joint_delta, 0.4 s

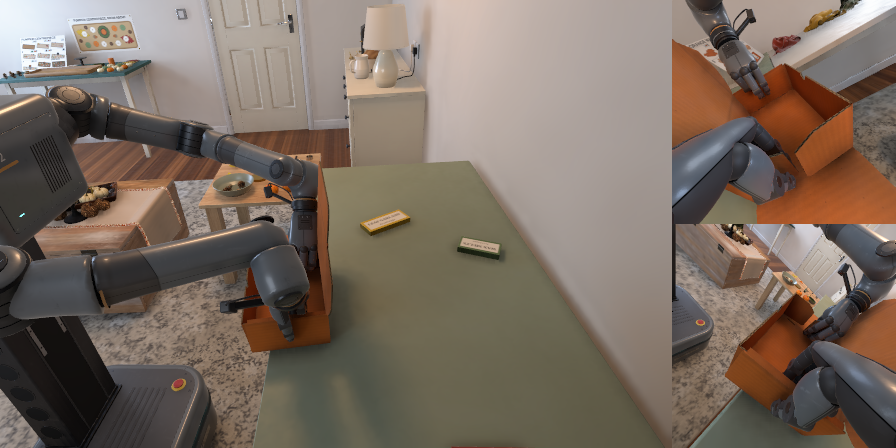R joints 65 45 -62 65 110 -73 -77, 636 -165 825, 5 -6 -100, -18 98 -7, 5, tips 17 33 123, 24 55 123, 6 55 123, -14 42 53. L joints 56 34 -52 70 95 -67 -44, 617 58 800, -14 -3 -99, -19 98 0, 0, tips 16 -36 123, 24 -50 125, 6 -50 124, -13 -49 121. Torso joints 595. Base. Camera 792 -711 1406, -8 84 -53, 100 6 -6

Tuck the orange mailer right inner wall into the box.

R500466483448487491493495t501512497i500499500m500500500r500500504 L506483498466507491487500t503479491i499512495m500505498r500503499 T498 B500500500
